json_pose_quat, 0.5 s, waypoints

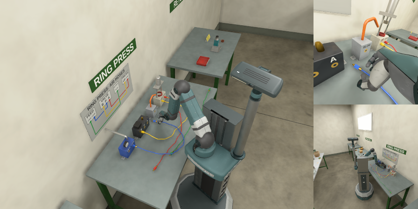R 2 -500 55, 36 -32 -88, -68 -73 -1, 14, tips 18 26 106, 17 68 108, 6 44 74. Base. Camera 804 490 1473, -45 -56 -70, -73 68 -7
{"arm": {"position": [0.002, -0.500, 0.055], "rotation": [0.084, 0.901, -0.357, 0.230], "gripper": 0.014, "thumb": [0.018, 0.026, 0.106], "index": [0.017, 0.068, 0.108], "middle": [0.006, 0.044, 0.074]}, "base": [0.000, 0.000, 0.000]}

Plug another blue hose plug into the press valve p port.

{"arm": {"position": [-0.012, -0.512, 0.038], "rotation": [0.112, 0.833, -0.444, 0.310]}}
